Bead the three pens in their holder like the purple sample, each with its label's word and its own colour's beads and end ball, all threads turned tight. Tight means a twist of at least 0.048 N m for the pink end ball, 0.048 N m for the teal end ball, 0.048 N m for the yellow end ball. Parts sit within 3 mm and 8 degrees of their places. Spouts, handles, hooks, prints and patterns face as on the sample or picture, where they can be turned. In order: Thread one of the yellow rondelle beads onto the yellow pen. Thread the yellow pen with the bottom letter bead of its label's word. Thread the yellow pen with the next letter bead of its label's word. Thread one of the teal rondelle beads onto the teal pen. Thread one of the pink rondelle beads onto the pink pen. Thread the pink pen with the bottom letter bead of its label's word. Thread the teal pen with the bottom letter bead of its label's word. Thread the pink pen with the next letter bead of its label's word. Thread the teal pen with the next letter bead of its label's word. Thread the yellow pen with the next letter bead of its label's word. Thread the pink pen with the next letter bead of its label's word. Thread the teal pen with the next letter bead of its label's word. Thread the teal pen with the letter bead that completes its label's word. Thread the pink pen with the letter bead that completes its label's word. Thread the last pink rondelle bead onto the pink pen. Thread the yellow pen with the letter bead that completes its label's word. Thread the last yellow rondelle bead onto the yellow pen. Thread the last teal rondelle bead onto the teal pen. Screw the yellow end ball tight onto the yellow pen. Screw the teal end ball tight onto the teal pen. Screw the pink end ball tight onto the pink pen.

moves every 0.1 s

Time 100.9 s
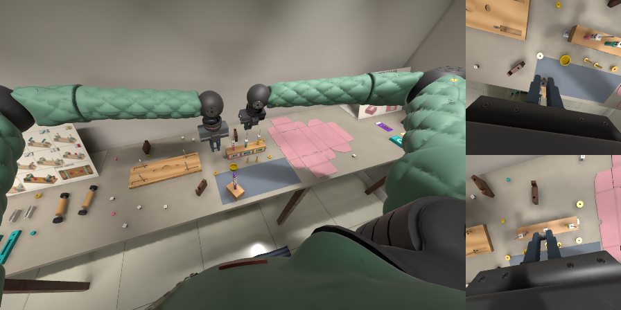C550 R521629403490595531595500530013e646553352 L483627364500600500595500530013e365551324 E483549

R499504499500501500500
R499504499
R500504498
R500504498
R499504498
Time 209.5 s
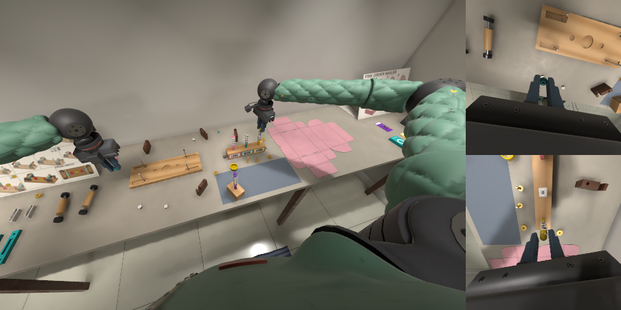C550 R539636409500600500442500582021e650559350 L387627338500600500595500530014e310555239 E483549

R500498499500445500500
R500498499500445500500
R500498499500445500500e495497505
R500499499500446500500
R500498499501446500500
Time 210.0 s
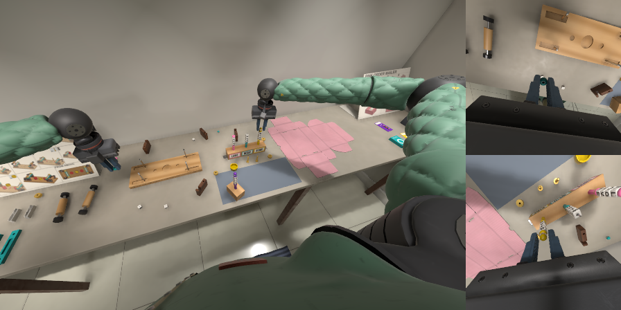C550 R539636409500600500400500490021e649558350 L387626338500600500595500530014e310555239 E483549

R500498498500446500500e496498504
R501499499500445500500
R500498500500445500500
R500499499500445500500
R500498499500445500500e496497504
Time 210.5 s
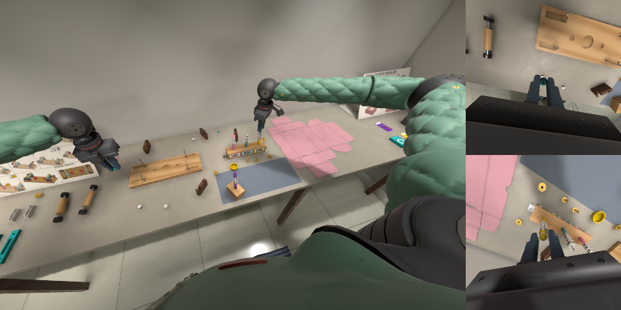C550 R539635409500600500457500410021e649557351 L387626338500600500595500530014e310555239 E483549

R501498499500445500500
R500498499500446500500
R500500498500445500500
R500499499500445500500e496498504
R500498499500446500500
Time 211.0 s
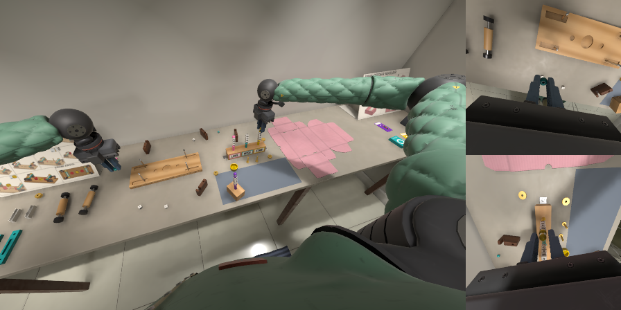C550 R539636409500600500556500417021e649557351 L387627338500600499595500530014e310555239 E483549

R500498499500445500500
R500499499500445500500e496500504
R501499499500445500500
R500498499500445500500
R500498499500446500500e493498506
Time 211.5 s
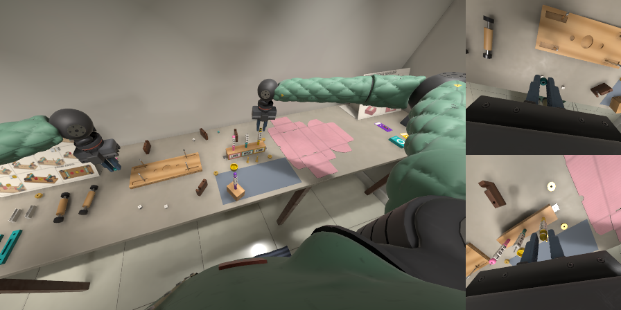C550 R539636409500600500600500507021e650556351 L387627338500600500595500530014e310555239 E483549

R500499499500453500488
R500498499500492500500
R501498499500532500500
R501499499500551500494e495503504
R500499499500555500500 Le501504505
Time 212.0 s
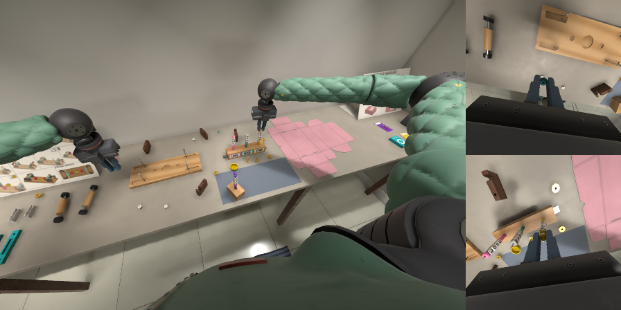C550 R539636409500600500600500501013e650556350 L387627338500600499595500530014e310555239 E483549

R500499499500555500500e494502505
R500499498500554500500
R500498499500556500500
R501499499500555500500e494502505
R500499499500554500500
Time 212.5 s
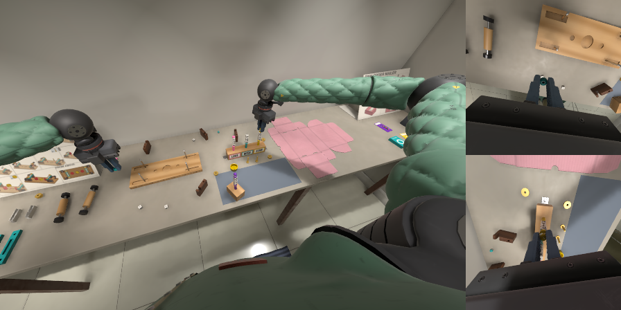C550 R539636409500600500550500414013e649556351 L387627338500600499595500530014e310556239 E483549

R500498499500554500500
R500498499500556500500e495503504
R500499499500555500500
R500499499501555500500
R500499499501556500500e497503503
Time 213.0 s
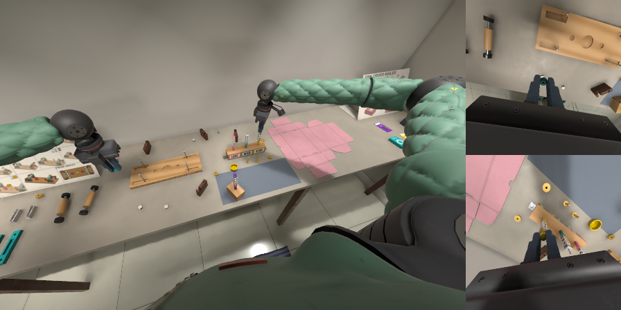C550 R539637409500600500452500412013e649558350 L387628338500600499595500530014e310556239 E483549

R500498499500555500500
R500498499500555500500
R500499499500555500500e497503503
R500499499500555500500
R500498499501554500500
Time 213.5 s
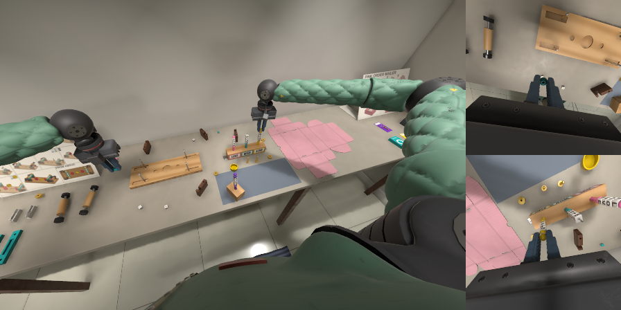C550 R539637409500600500400500498013e649559350 L387627338500600500595500530014e310556239 E483549

R500498499501551500500e497503503
R500499499500531501500
R500499499500511500500
hold
hold
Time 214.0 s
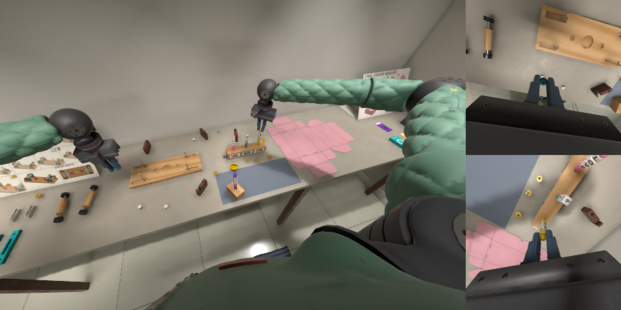C550 R539636409500600500411500545013e650559350 L387627338500600500595500530014e310556239 E483549

hold
hold
R501498499
R502498499
hold
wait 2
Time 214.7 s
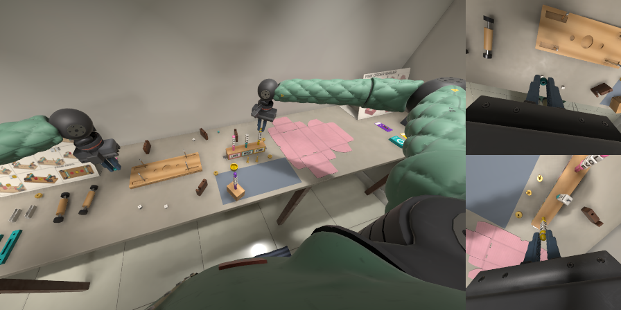C550 R540636409500600500411500545013e650559350 L387627338500600500595500530014e310556239 E483549

R501498499500508500500
R501498499500515500500
R500498499500518500500
R500498499500518500500
R500499499500518500500e496500504
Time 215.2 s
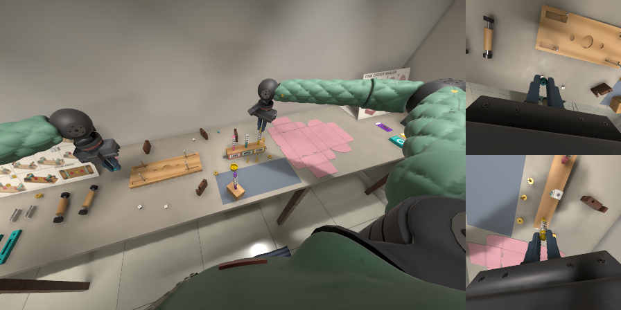C550 R540636409500600500427500569013e650560350 L387627338500600500595500530014e310556239 E483549

R501499499500518500500
R501499499500513500500
R500499499500508500500
R500499499500506500500
R501499499500499500500
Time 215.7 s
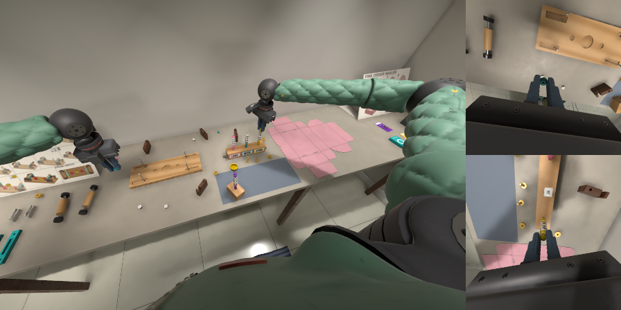C550 R540636409500600500441500581013e650559350 L387627338500600500595500530014e310556239 E483549

hold
hold
hold
hold
R500499499500506500500
R500499499501512499500
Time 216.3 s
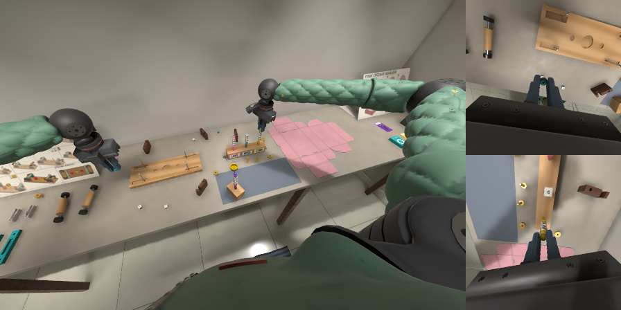C550 R540636409500600500444500583013e650560350 L387627338500600500595500530014e310556239 E483549

R501499499501514499500
R501499499500513500500
R501499499500509500500
hold
hold
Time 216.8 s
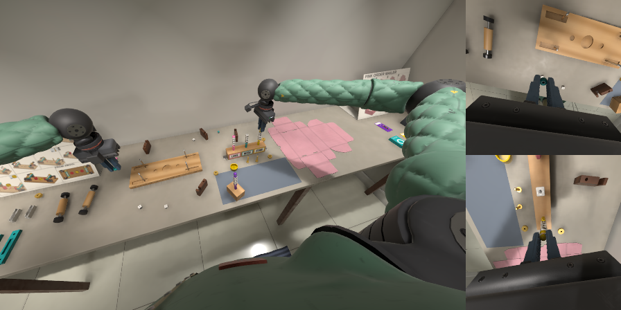C550 R540636409500600500457500590013e650560350 L387627338500600500595500530014e310556239 E483549

R500499499500491500500
R500499499500483500500
R500498499500487500500
R500498499500496500518
hold
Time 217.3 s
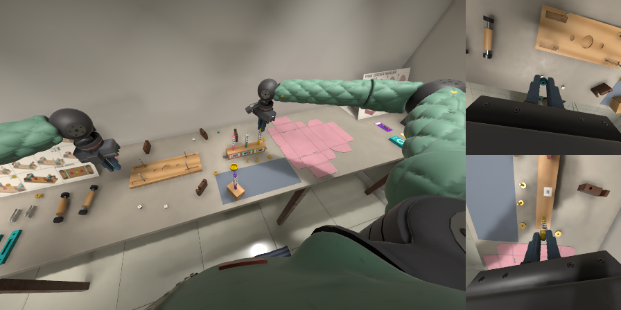C550 R540636409500600500443500582021e650560350 L387627338500600499595500530014e310556239 E483549

hold
hold
R500499499500497500500
R501499499500482500500e496498504
R501498499500467500500
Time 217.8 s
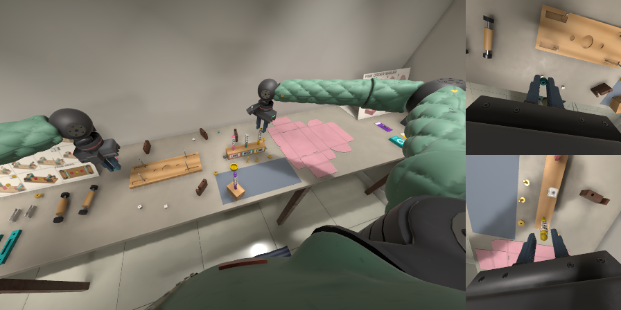C550 R540636409500600500428500570031e650559350 L387627338500600500595500530014e310556239 E483549

R500498499500461500500
R500499499500460500500
R500499499500459500500e496499504
R500499499500458500500
R500498499500459500500
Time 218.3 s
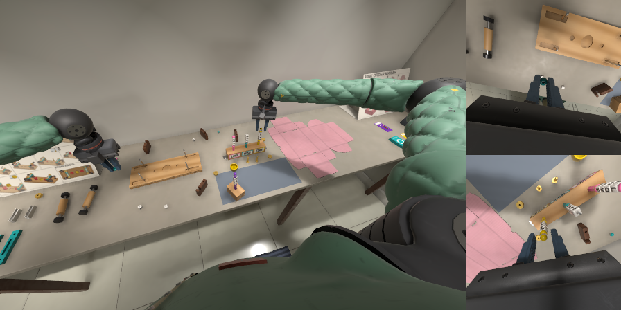C550 R540636409500600500400500499031e650559350 L387627338500600500595500530014e310556239 E483549

R500499499500462500500e496499504
R500501498497477500500
R500504497493492498500
R501509496489499497500
R501512496485500496500
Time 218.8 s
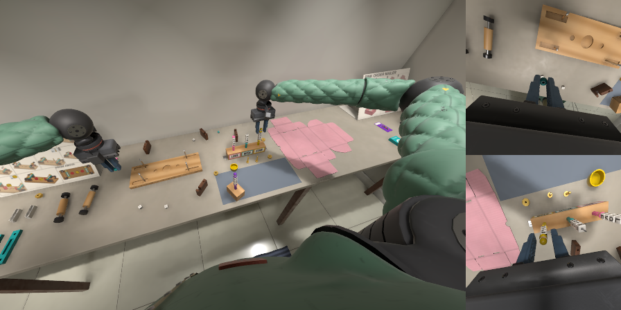C550 R540640408504599487404500471031e647560353 L387627339500600500595500530014e310556239 E483549

R501514495483500495500
R500514494483500494500
R501515495484500495500
R501517495485500496500
R501518496489500496500e477510515
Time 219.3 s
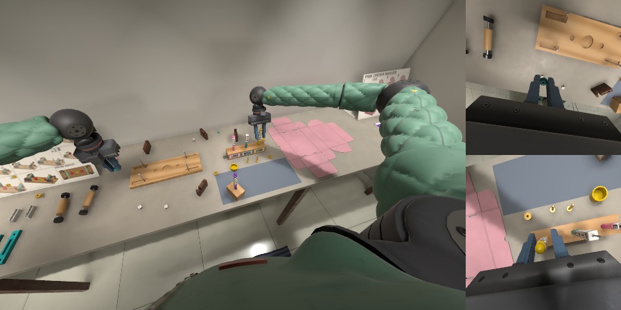C550 R540649405512590458404500471031e636565360 L387627338500600500595500530014e311556239 E483549

R501517497494500497500
R501509499497500499500
hold
hold
R500499499500500500479
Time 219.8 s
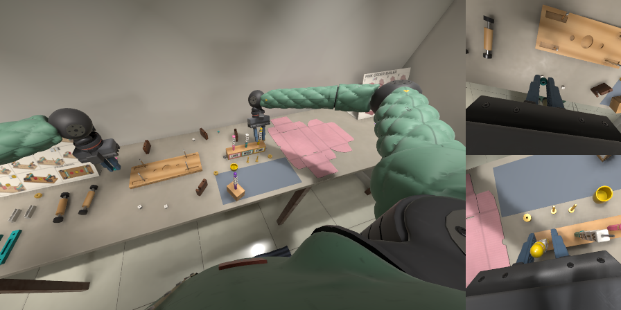C550 R540652405514588454404500471031e633566362 L387626338500600500595500530014e310556239 E483549

R500499499
hold
hold
hold
hold
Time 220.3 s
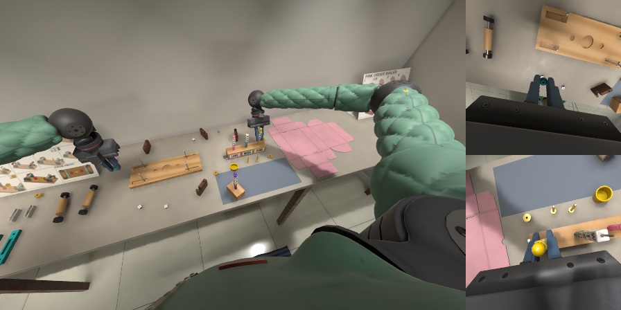C550 R540653405514588454404500471014e633566362 L387627338500600500595500530014e311556239 E483549

R500499499501500500495
hold
hold
hold
R501499499500501500517
R501497499 L502499500
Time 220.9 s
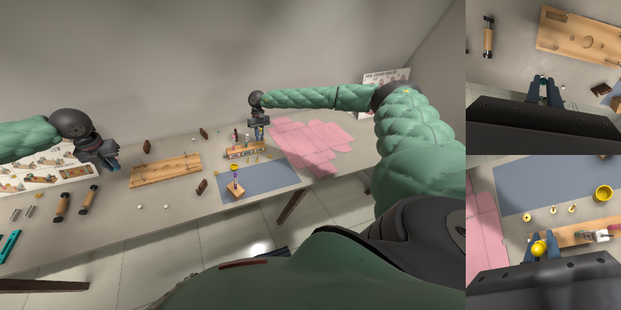C550 R540653405514588454404500472014e633566362 L387627338500600500595500530014e311556239 E483549

R501489500502500501500 L510498503
R500480501505500502500 L520498508
R500473501510500503500 L532499514
R500470502515500504500 L541499519e514503550
R500469503517500505500 L548498522e519502558
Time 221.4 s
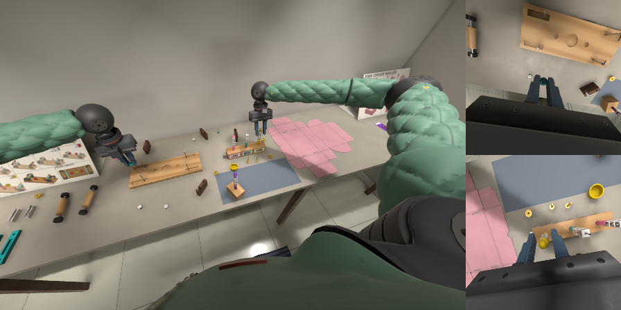C550 R540641407509595471404500472031e640561358 L403627346500600499595500530014e314557253 E483549

R500471503517500505500e516489489 L549498522e521504556
R499471503517500505500e514489489 L549499522e524505556
R498472503515500505500 L547498522e526504553
R499479502512500504500 L548500522e530506554
R499484501508500503500 L549499523e531504552
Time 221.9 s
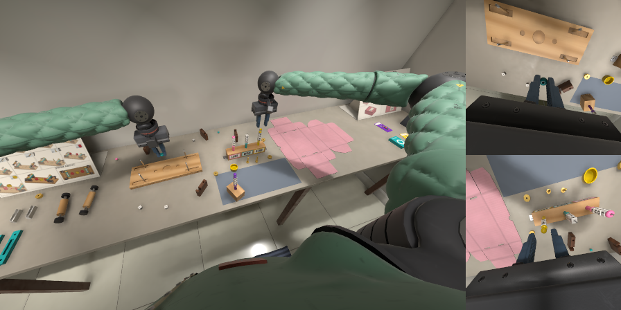C550 R539628409501600498404500472031e649555350 L430627359500600499595500530014e327558282 E483549

R499489499504500501500 L548499523e534506550
R499490500501496500500 L547498522e534505546
R499492499500477500500 L547498521e537505545
R499496499500460500500 L547499521e537505542
R498497503500468500500 L547498522e540503541
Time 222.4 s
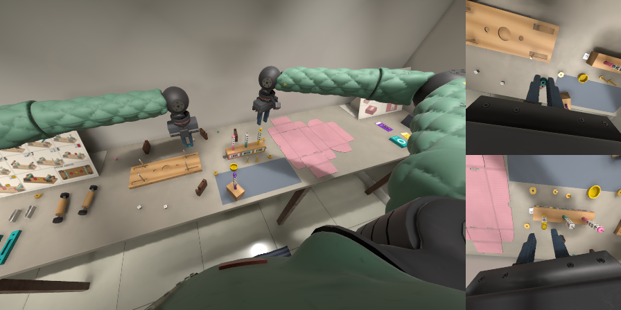C550 R539625409500600500422500438031e650554349 L456627371500600499595500530014e345559306 E483549

R497499508500482500500 L548498522
R496500515500486500500 L548498522
R495500521500485500500 L547499522
R494499524501483500500 L547499522e545504532
R494499524501482500500 L547499522e546501530
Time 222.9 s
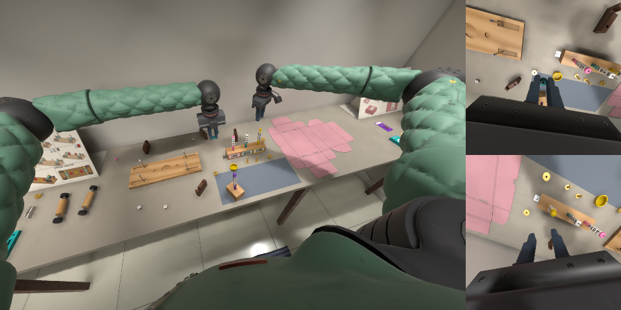C550 R537626419500600500444500417031e645554353 L482627384500600499595500530014e368561325 E483549

R494498525500481500500 L549498522
R495499525500482500500 L548498521
R494499524501482500500 L547498521
R494499524501482500500e480501515 L547498522e553506522
R493499524500482500500e479500514 L546498521e551502519
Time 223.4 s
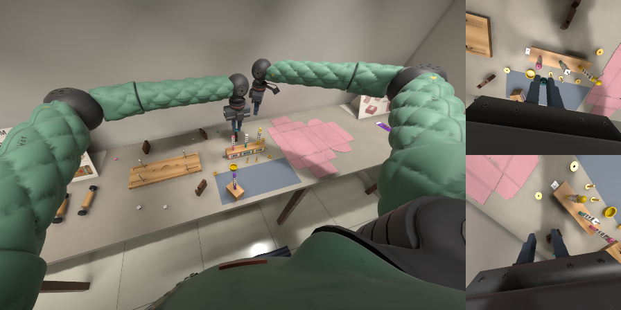C550 R534626434500600500477500403031e636554359 L509627397500600499595501530014e394561338 E483549

R494499525500482500500 L541499519
R494499525501482500500 L528504513
R494499525501481500500 L516508506
R493499523501482500500 L506505501
R494498521501484500500
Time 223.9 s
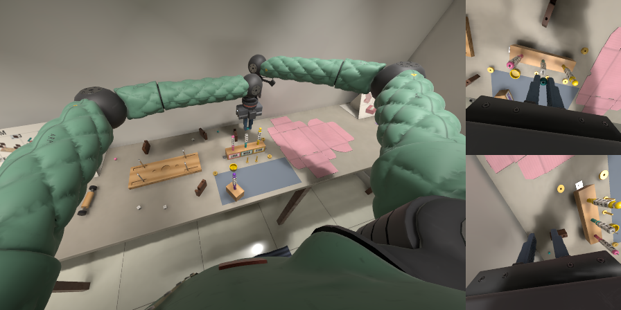C550 R530626448500600500511500401031e627554365 L520629402500600499595500530014e408563343 E483549

R496498516500488500500 L498498499
R498498510500492500500 L499498499
R499498505501495500500
hold
hold
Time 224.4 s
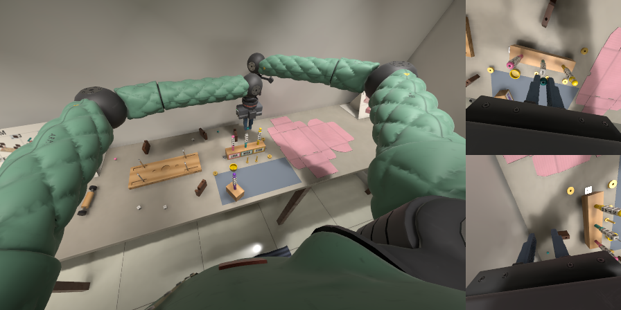C550 R530626452500600500522500402031e623555367 L520629402500600500595500530014e408563343 E483549

hold
hold
hold
R499498498
R498498498
hold
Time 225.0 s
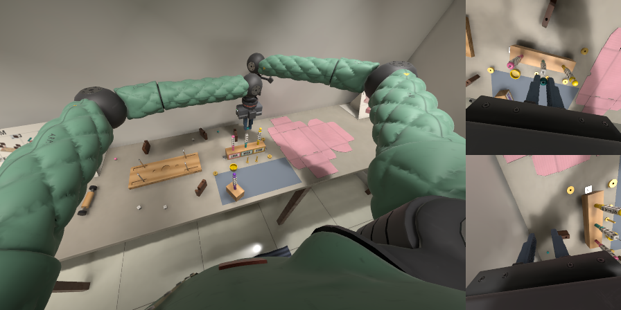C550 R529626452500600500522500402031e623555367 L520629402500600500595500530014e408563343 E483549

hold
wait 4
L499500499
L499502499
L499504499
L499504498
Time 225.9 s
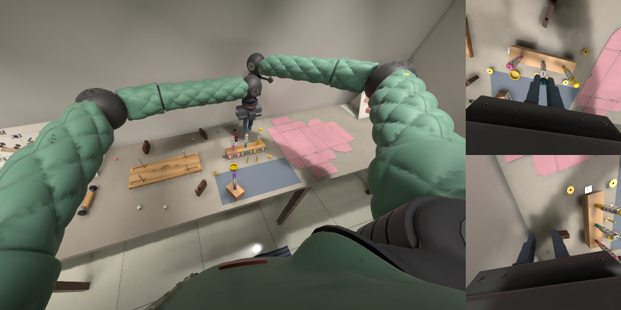C550 R529626452500600500522500402031e623555367 L520631402500600500595500530014e408564343 E483549

L499504498
L499504499
L499504499
L500504498
L500504498
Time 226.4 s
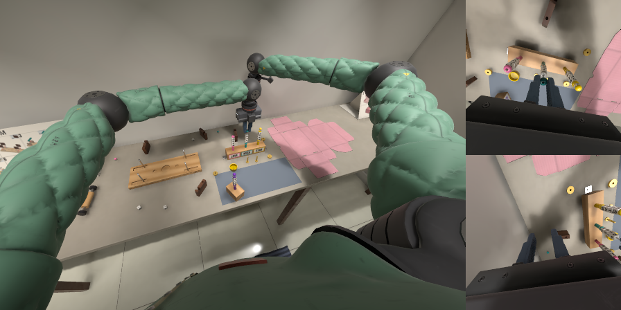C550 R529626452500600500522500402031e623555367 L520634402500600500595500530014e409566343 E483549

L500504499
L499503499
L499502498
hold
hold
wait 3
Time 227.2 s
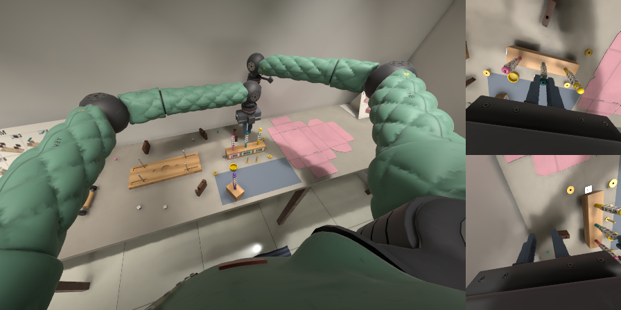C550 R529626452500600500522500402031e623555367 L520636402500600500595500530014e409567342 E483549

L500497499
hold
hold
hold
L499501498
L499504498
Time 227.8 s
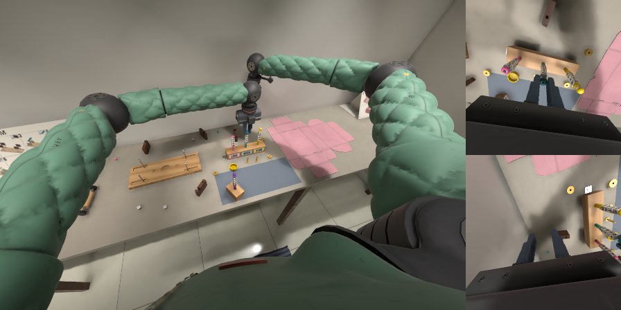C550 R529626452500600500522500402031e623555367 L520637402500600500595500530014e409567342 E483549

R495500498500497500500 L499505499
R490502498500493500500 L500504499501500500517e507505501
R484504497500489500500 Le508502502
R480505496500485500500
R478507496500483499500
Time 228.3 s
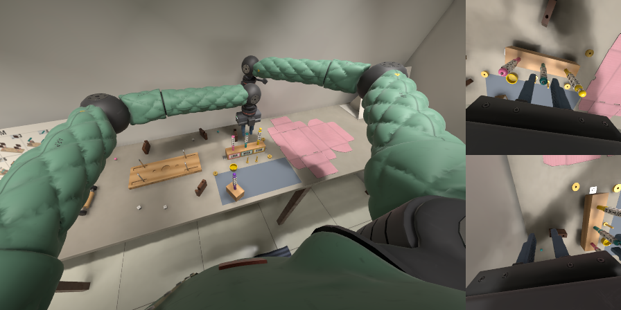C550 R522629451500600500541500409031e619556369 L520639402500600500595500530031e409567342 E483549

R477507496500483499500 L499497499
R476508496500483500500 L499488499
R476507496500483500500e476506510 L498477498
R476507496500482500500 L491467497500498500500
R475507496500482500500 L481463497500496500500
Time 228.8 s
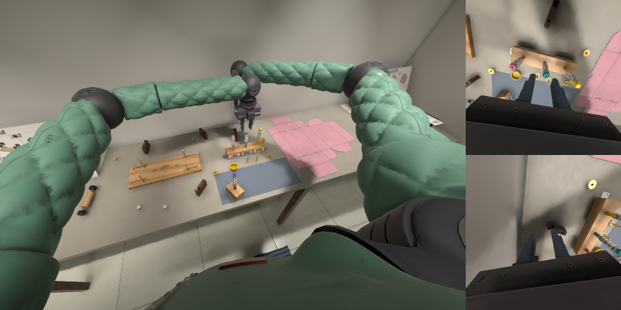C550 R509634450500600499569499427031e609557373 L517628402500600500595500532031e407563342 E483549

R474508496500483500500 L464476496500493500500e474490493
R473508496501483500500 L452495495500491499500e464500488
R472509496501482500500 L445504495499489499500e459506484
R473509496500482500500 L447506495499489500500
R473510496500482501500 L447506495500489501500
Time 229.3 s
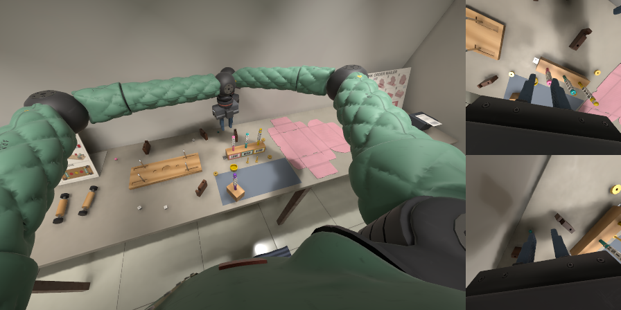C550 R495641449500600500589500455031e599561377 L492628400500600500587500549031e386561335 E483549

R473511496500483501500 L448506495500489500500
R473512496500483500500 L447505495500489500500e465507480
R473515496500482500500 L445506495500489500500e466504479
R475523496500482500500 L446505495500490500500e467503478
R479530496501483500500 L446505495500490500500
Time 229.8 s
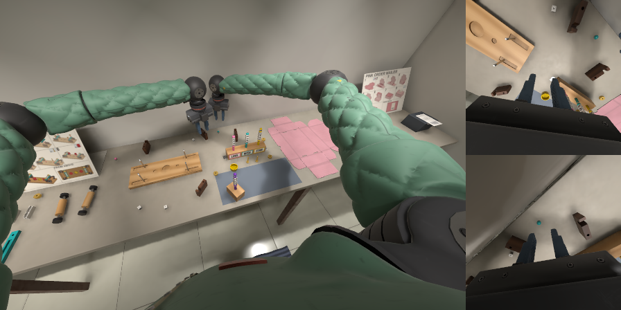C550 R481651447500600499599500487031e587565380 L462630398501600500575499566031e365561322 E483549

R486539497501486500500 L446506495500489500500
R493538499500489500500 L447506495500489500500
R498532498500492500500 L447506495500490501500e475504477
R499521498501495500500 L447506495500490501500e476504476
R500509499 L447505495500490500500e477504476
